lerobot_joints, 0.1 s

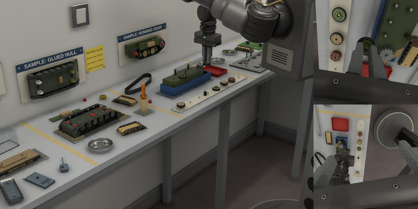R joints 163 -3 -138 82 -51 78 -137, 457 -78 507, 0 0 -100, -79 -61 0, 110. L joints 108 22 -113 111 -69 10 107, 483 157 118, 0 0 -100, 95 32 0, 11. Torso joints 693. Base. Camera -904 1157 694, 80 -43 -42, -48 -88 -2
{"right_j1.pos": 162.7, "right_j2.pos": -3.2, "right_j3.pos": -138.2, "right_j4.pos": 82.4, "right_j5.pos": -51.0, "right_j6.pos": 78.0, "right_j7.pos": -137.1, "right_grip.pos": 100, "left_j1.pos": 108.1, "left_j2.pos": 21.6, "left_j3.pos": -112.9, "left_j4.pos": 111.5, "left_j5.pos": -69.0, "left_j6.pos": 9.8, "left_j7.pos": 107.2, "left_grip.pos": 10, "t1.pos": 692.9, "forward.pos": 0.0, "left.pos": 0.0, "turn_left.pos": 0.0}

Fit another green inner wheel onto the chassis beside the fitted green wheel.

{"right_j1.pos": 162.8, "right_j2.pos": -3.3, "right_j3.pos": -138.5, "right_j4.pos": 82.2, "right_j5.pos": -51.0, "right_j6.pos": 78.3, "right_j7.pos": -137.3, "right_grip.pos": 100, "left_j1.pos": 110.3, "left_j2.pos": 28.8, "left_j3.pos": -114.9, "left_j4.pos": 112.7, "left_j5.pos": -69.8, "left_j6.pos": 10.7, "left_j7.pos": 100.9, "left_grip.pos": 8, "t1.pos": 691.6, "forward.pos": 0.0, "left.pos": 0.0, "turn_left.pos": 0.0}
